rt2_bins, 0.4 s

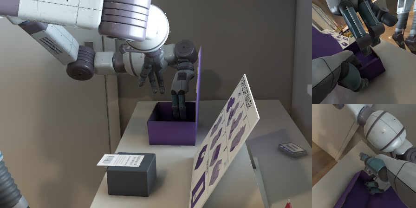R 532 304 131, 18 -15 -97, -1 99 -16, 0, tips 81 120 97, 33 104 133, 6 109 140. L 609 360 37, 0 -3 -100, 7 100 -3, 5, tips 22 -45 152, 30 -70 155, 5 -71 155. Base. Camera 671 -1273 543, -9 96 -27, 100 8 -4

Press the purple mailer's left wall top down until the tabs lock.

0 128 128 122 128 128 130 255 128 128 129 128 127 126 128 127 127 128 128 128 128 128 128 255 128 128 128 128 128 128 128 128 128 128 128 128
